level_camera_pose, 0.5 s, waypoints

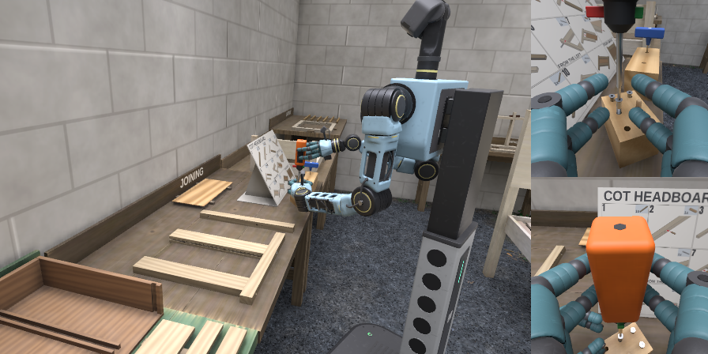R 170 354 1463, -94 28 18, 19 0 98, 34, tips 18 -25 130, 19 26 131, -19 26 130, -19 -24 130. L 168 490 1422, 2 7 100, 100 0 -2, 20, tips 19 18 131, 19 -18 131, -19 -18 131, -19 17 131. Base. Camera 1376, 1 31 95, 100 -4 0
R543588616406528518519500598034t500500500i500500500m500500500r500500500 L542623605502507600600500498020t500500500i500500500m500500500r500500500 B500500500

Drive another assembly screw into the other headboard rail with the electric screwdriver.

R543580616406528518519500598020t500538481i501445454m501445456r501553454 L542622605502507600600500498020m500499501
